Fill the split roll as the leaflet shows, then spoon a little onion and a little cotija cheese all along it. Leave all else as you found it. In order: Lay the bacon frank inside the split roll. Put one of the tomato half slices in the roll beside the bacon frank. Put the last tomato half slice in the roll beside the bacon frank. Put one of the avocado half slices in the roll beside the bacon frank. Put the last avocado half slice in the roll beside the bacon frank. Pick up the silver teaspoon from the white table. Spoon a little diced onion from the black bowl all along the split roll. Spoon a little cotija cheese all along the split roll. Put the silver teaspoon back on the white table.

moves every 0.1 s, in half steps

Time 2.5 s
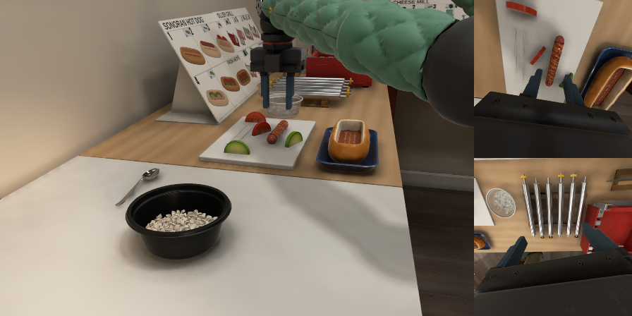C523 R556519575500600500509500600110e677488605 L526562470501600500594499466042e571521352

hold
L501496498
R504494496 L502494496
R504492496 L504494496
hold
hold
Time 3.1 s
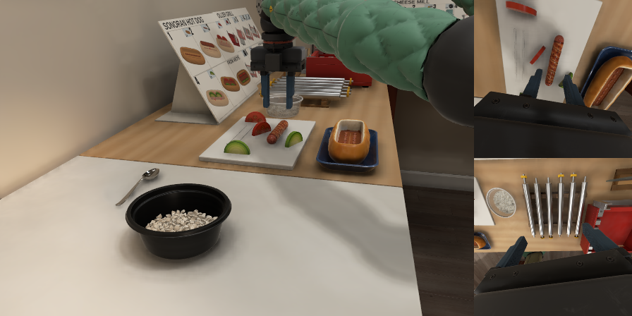C523 R556518575500600500509500600110e677488605 L526562470501600500594499466042e571521352

L503496499
hold
L503502499
L503520499
R504496497 L504540500
L504554500
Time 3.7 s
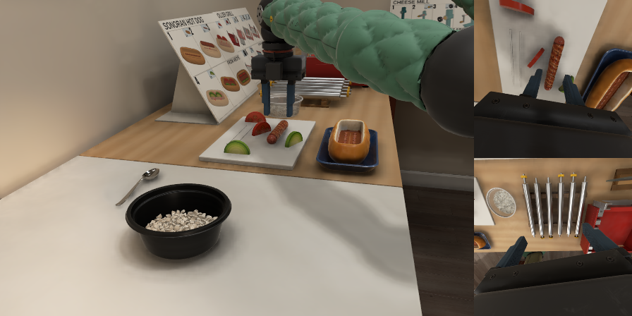C523 R556518575500600500509500600110e677488605 L526568470501600500594499466042e571524352

L504556500
L503544499e496528507
L503526499
L503508499
hold
